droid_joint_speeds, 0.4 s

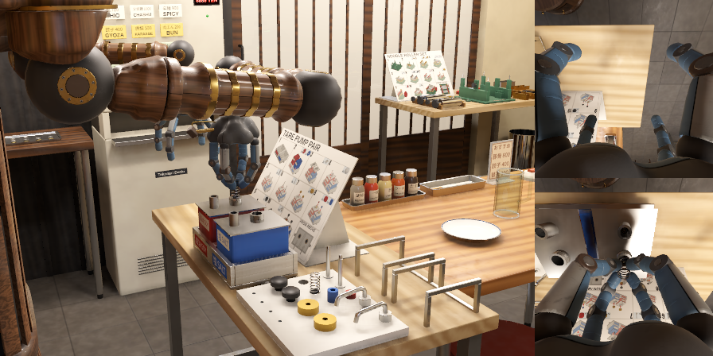R joints -2 81 -89 95 81 -92 51, 522 231 174, 0 0 -100, 71 71 0, 18, tips 0 -19 178, 19 0 178, 0 19 179, -19 0 179. L joints 93 87 -93 116 86 -88 -23, 498 570 194, 1 -1 -100, -70 71 -1, 176, tips 0 98 179, 97 0 179, 0 -98 179, -98 0 179. Torso joints 323. Base. Camera -25 -1191 639, 39 87 -29, 91 -42 -2

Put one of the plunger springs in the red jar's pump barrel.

[0.00, -0.03, -0.02, -0.01, -0.03, 0.02, 0.00, 0.99, 0.000, 0.000, 0.000, 0.000, 0.000, 0.000, 0.000, 0.000, 0.000, 0.000, 0.000, 0.000, 0.00, 0.00, 0.00, 0.00, 0.00, 0.00, 0.00, 0.10, 0.000, 0.000, 0.000, 0.000, 0.000, 0.000, 0.000, 0.000, 0.000, 0.000, 0.000, 0.000, 0.000, 0.000, 0.000, 0.000]
